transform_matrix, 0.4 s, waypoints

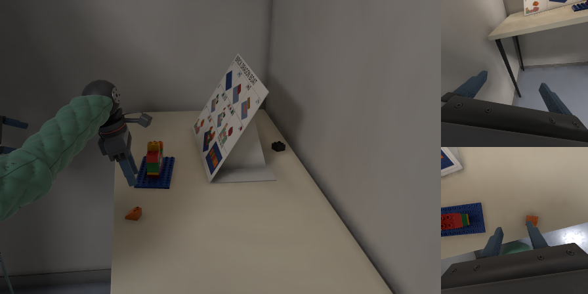R 523 -338 871, 30 -11 -95, -34 -94 0, 50. L 327 241 771, 93 0 -37, -17 -88 -44, 110. Base. Camera 189 -1499 1471, 41 82 -40, 90 -43 3
right matrix: 0.893 -0.338 0.297 0.523 -0.321 -0.941 -0.105 -0.338 0.316 -0.002 -0.949 0.871; gripper: 0.050
left matrix: 0.326 -0.175 0.929 0.327 -0.469 -0.883 -0.001 0.241 0.821 -0.435 -0.370 0.771; gripper: 0.110
base: 0.000 0.000 0.000

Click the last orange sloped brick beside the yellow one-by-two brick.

right matrix: 0.735 -0.644 0.211 0.496 -0.618 -0.765 -0.181 -0.369 0.278 0.003 -0.961 0.854
left matrix: 0.326 -0.175 0.929 0.327 -0.469 -0.883 -0.001 0.241 0.820 -0.436 -0.370 0.771
